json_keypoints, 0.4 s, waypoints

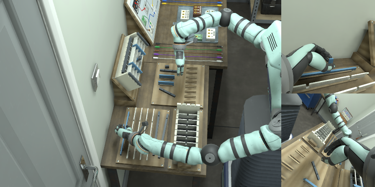R 519 -171 172, 0 0 -100, -1 100 0, 14, tips 12 26 104, 18 53 106, 3 53 105. L 767 110 63, 16 -81 -57, -99 -13 -9, 18, tips 13 -24 105, 18 -55 106, 4 -55 106. Base. Camera 462 1104 1523, 13 -63 -76, -99 -14 -6
{"right": {"points": [518.9, -171.0, 292.3, 519.1, -187.9, 172.3, 518.9, -153.5, 172.4], "thumb": [12.5, 25.8, 104.1], "index": [18.0, 52.6, 105.6], "middle": [3.5, 52.8, 105.4]}, "left": {"points": [748.4, 207.4, 131.3, 748.5, 108.0, 61.4, 785.8, 112.8, 64.8], "thumb": [12.8, -24.3, 104.7], "index": [17.8, -54.5, 105.5], "middle": [3.5, -54.9, 105.5]}, "base": [0.0, 0.0, 0.000]}

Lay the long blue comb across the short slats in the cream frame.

{"right": {"thumb": [12.4, 25.3, 104.1], "middle": [3.2, 53.1, 105.5]}, "left": {"points": [748.7, 207.1, 131.3, 756.6, 108.8, 62.1, 778.2, 111.6, 64.1], "thumb": [13.8, -33.3, 104.7], "index": [17.8, -45.5, 105.5], "middle": [3.5, -45.9, 105.5]}}
